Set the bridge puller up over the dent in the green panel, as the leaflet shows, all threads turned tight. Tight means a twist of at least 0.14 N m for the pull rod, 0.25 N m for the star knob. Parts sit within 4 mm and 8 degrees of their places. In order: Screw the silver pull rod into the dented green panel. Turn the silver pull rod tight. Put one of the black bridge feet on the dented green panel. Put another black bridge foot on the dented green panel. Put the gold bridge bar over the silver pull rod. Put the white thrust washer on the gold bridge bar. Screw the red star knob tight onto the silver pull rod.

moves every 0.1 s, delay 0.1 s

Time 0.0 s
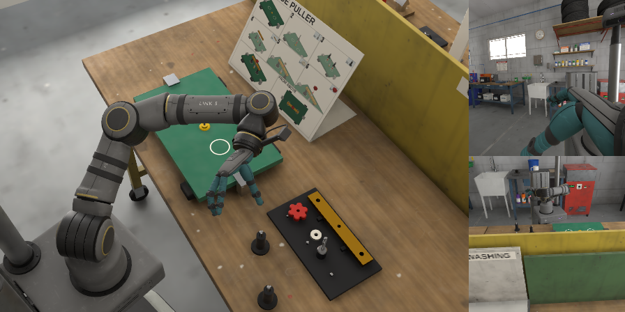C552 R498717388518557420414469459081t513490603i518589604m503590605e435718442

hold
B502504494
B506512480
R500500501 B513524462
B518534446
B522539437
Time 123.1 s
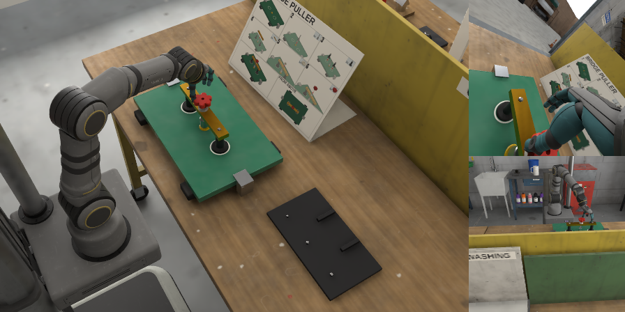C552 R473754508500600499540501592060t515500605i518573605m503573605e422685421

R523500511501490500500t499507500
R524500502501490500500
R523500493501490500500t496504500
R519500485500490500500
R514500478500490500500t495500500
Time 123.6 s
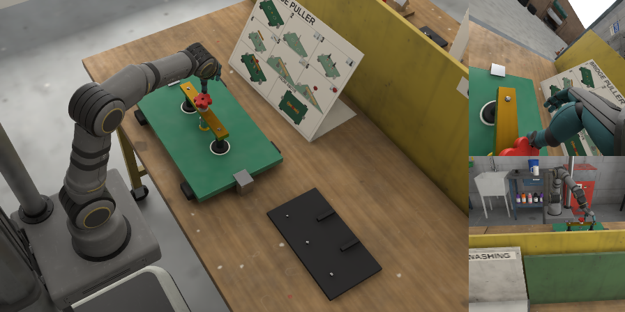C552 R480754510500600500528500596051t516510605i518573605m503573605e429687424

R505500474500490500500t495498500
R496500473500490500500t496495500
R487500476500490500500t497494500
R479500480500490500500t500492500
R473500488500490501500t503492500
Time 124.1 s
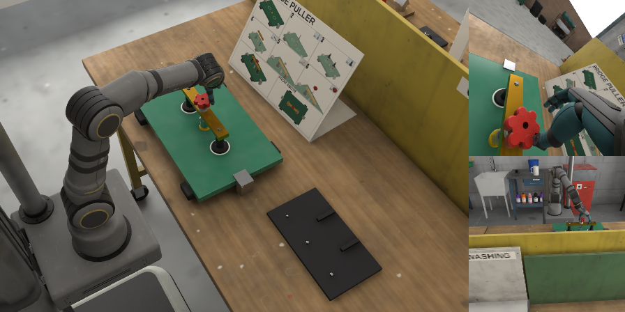C552 R480755501501600500516500599053t507508604i518573605m503573605e426685420

R470500496500490501500t505494500
R471500505500491501500t507497500
R474500513500491500500t507500500
R480500520500491500500t507502500
R487500525500490500500t506504500
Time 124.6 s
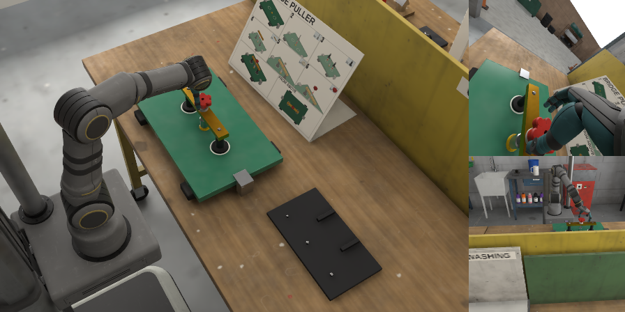C552 R470755502500600500503500600061t512499604i518573605m503573605e423685419

R497500527500490500500t504505500
R506500525500490500500t501505500
R514500520500490500500t499505500
R520500513500490500500t497505501
R523500505500490500500t496504501
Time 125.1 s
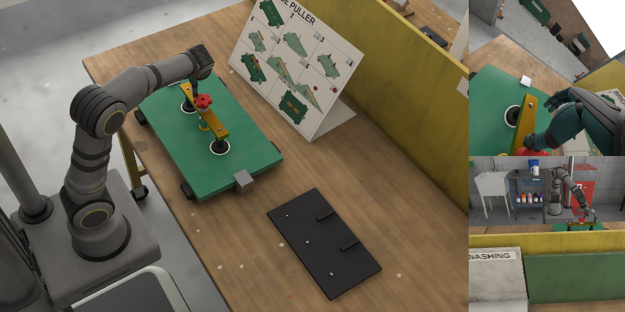C552 R471755511500600499491501600056t518505604i518573605m503573605e431688424

R524500496501490500500t495503501
R521500487501490500500t494500500
R516500479501490501500t494498500
R509500474500490500500t495496499
R500501472500490501500t497494499
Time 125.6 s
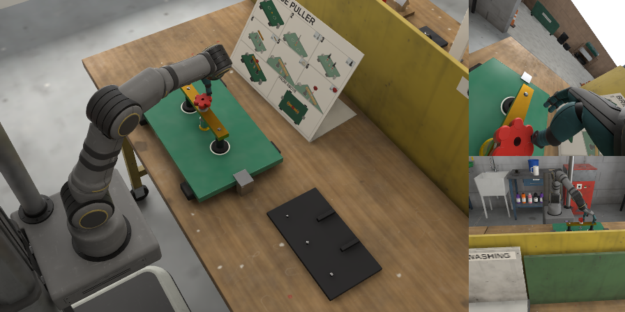C552 R478755507500600500478500598050t510511605i518573605m503573605e436689425

R491501473500490500500t500493499
R482500476500491500500t503493500
R476499483500491500500t505494500
R471499490500491500500t506496500
R471500500500490501500t507499501
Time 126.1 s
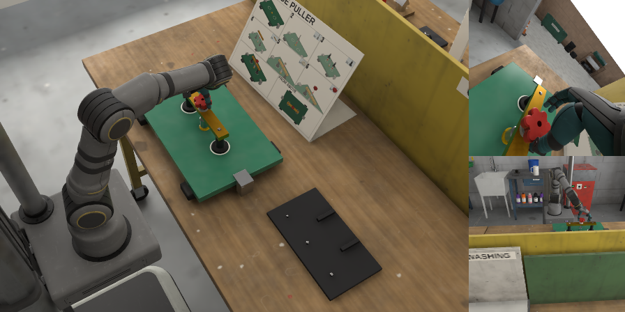C552 R472755499500600500466500594060t508501604i518573605m503573605e432687421

R473500508500490501500t507501501
R478500516499490501500t506504501
R484500522499490500500t504506501
R493500524500490500500t502507500
R502500524500491500500t500508500
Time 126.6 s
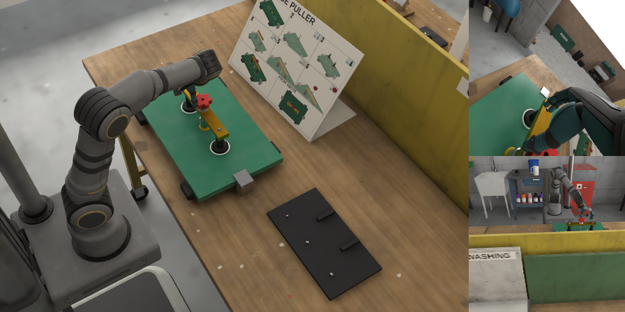C552 R464755504500600499454500589060t517500604i518573605m503573605e433688423

R511500520501491500500t498507500
R518500515500490500500t497506500
R523500507500490500500t496503500
R525500499500490500500t495501500
R523501490500490500500t494499500
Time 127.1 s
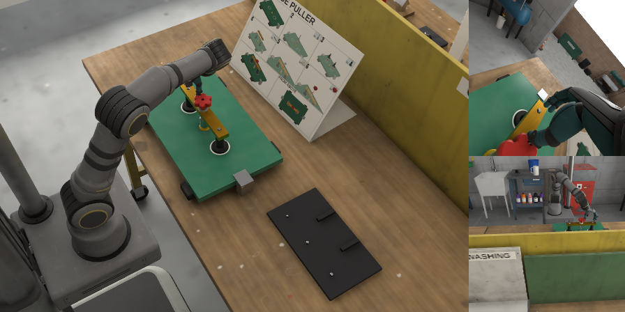C552 R469755510500600499443500582050t516510604i518573605m503573605e441693428

R520501482501490500500t495496500
R513501475500490500500t496494500
R506500471500490500500t498493500
R496500471500490500500t501492500
R487499472500490500500t504493500
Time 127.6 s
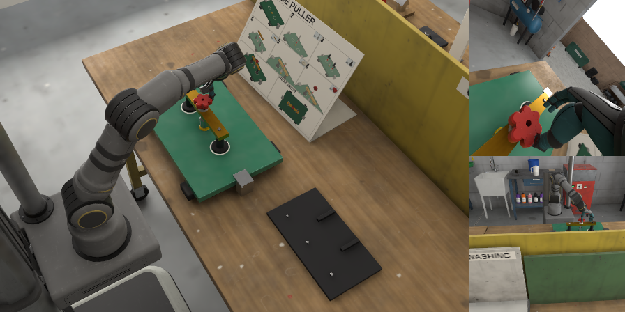C552 R474755502500600500433500574054t507506604i518573605m503573605e443693426

R479499478500491500500t506495500
R473499485500491500500t507498500
R472499495500491500500t507501501
R472500503500490501500t506503501
R476500512500490501500t504505501
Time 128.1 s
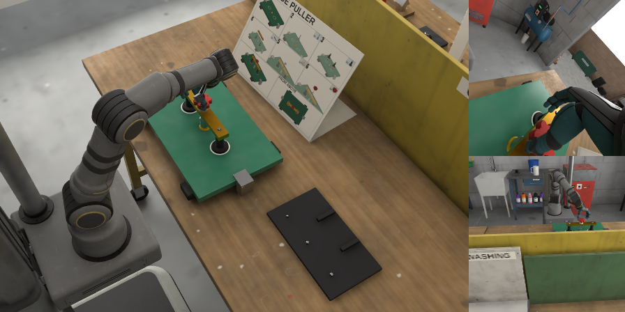C552 R465755497501600500425500566062t513498604i518573605m503573605e438690423

R482500518500490501500t502507501
R490500522500490500500t500507500
R499500523500490500500t498507500
R508500521500490500500t497506500
R516500517500490500500t496504500
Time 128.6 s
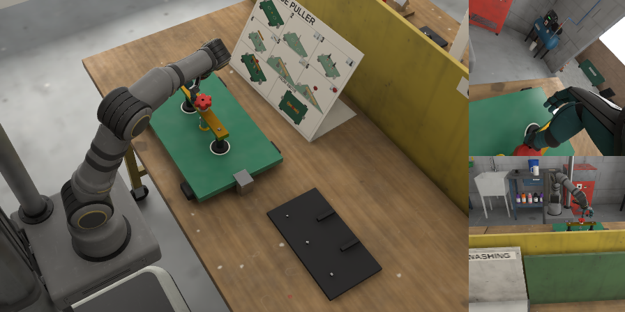C552 R461755504500600500417500555054t518506605i518573605m503573605e442693428

R522501510500490500500t495502500
R525501502500490500500t494499500
R525501493500491500500
R523500484500490500500t496495500
R517500477500490500500t498494500
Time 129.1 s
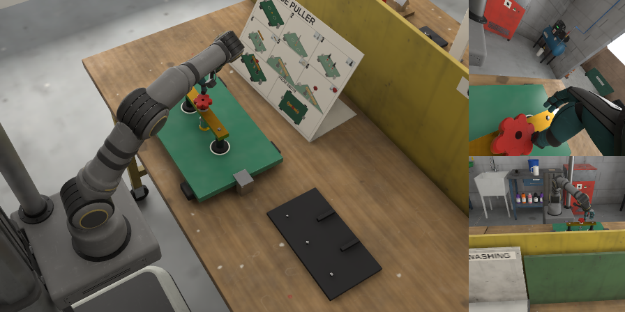C552 R469755505500600500410500545050t510511605i518573605m503573605e449700433

R510500472500490500500t500493500
R504500474500492500500t503493499
Rt505495500
Rt507497500
Rt507499500
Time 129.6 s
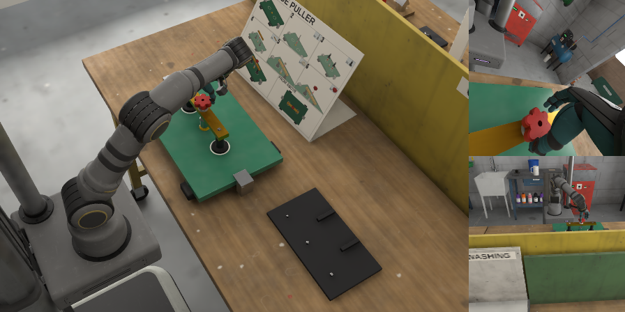C552 R472755498500600500407500536059t509502604i518573605m503573605e449699430

R500499498t507500500
Rt506502500
hold
Rt504503501
hold
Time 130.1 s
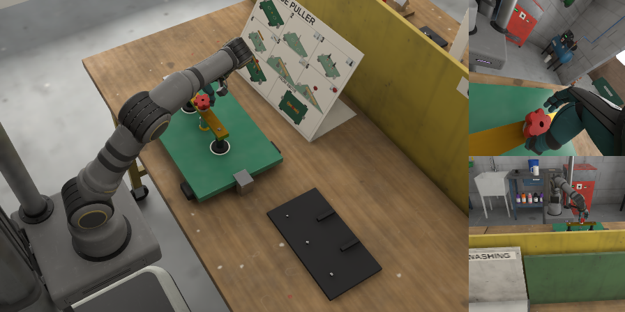C552 R472755497500600500406500535059t514502604i518573605m503573605e449699430

Rt502503501
Rt502504500
Rt501504500
R501500499500499500500t499500500i500495500m500495500
R502500498500495500500
R504499497500491500500t499500500i500495500m500495500
R505499497500488500500i500495500m500495500
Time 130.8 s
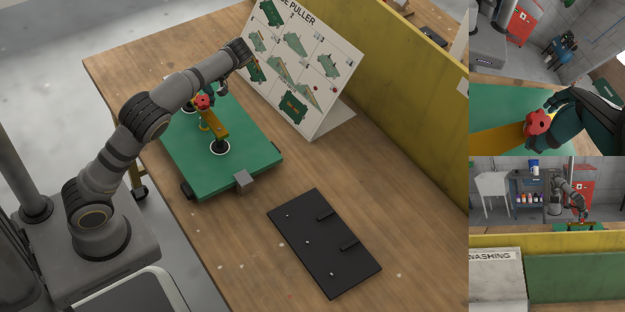C552 R472755497500600500406500533054t513502604i518569605m503569606e450699430

R506499497500488500500i500495500m500495500
R505500498500490500500i500495500m500494500
R503500498500492500500i500495500m500494500
Ri500499500m500494500
R502500498500501500500t500503500i500498499m500499499
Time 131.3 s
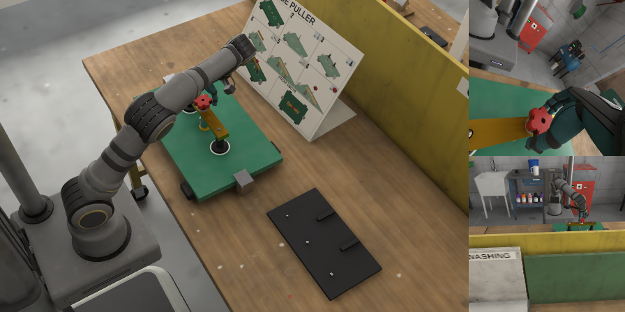C552 R473755496500600500402500520048t513503604i518564606m503562606e452702433

R502500499500511500500t500510500i500494499m500498499
R502500499500525500500t501518499i500489498m500495498
R502499500500542500500t501522498i499485497m501492498
R502499500500556500500t501518498m501492497
R503500500500565500500t501520497i499482496m500487497
